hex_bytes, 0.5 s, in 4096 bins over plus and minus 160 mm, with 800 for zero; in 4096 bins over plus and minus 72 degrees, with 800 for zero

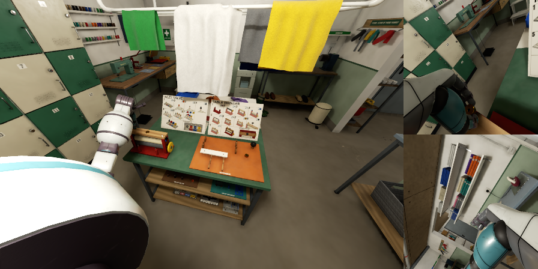R 648 339 -164, 24 -15 96, 97 -3 -25, 119, tips 21 -14 152, 30 130 154, 6 130 155. L -494 561 797, -1 100 -2, 66 0 -75, 18, tips 23 -40 152, 30 -79 154, 6 -77 153. Base. Head 37 39. Camera 750, 0 63 78, 100 0 0

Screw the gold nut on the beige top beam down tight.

8008008008008008000008008008008008008008008008007F18187FB8037F9DE6FA77FC8088028078097FE80A80F7FD800800800800800
